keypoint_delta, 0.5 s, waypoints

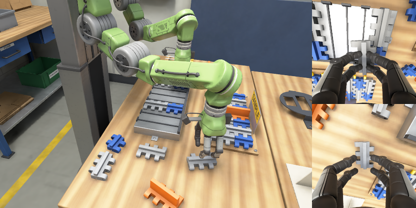R 172 512 485, 0 100 1, -10 -1 99, 31, tips 19 -24 146, 18 24 146, -18 24 146, -18 -24 146. L 126 483 885, 1 100 0, 17 0 99, 7, tips 19 11 146, 18 -12 145, -18 -10 146, -18 13 145. Base. Camera 1434, 2 58 82, 100 -3 0

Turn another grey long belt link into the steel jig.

R500514499501499495500500504t500501500i500500500m500500500r500500500 L488506497499499492499499506t500491496i500513495m500513495r500489496 B500500500
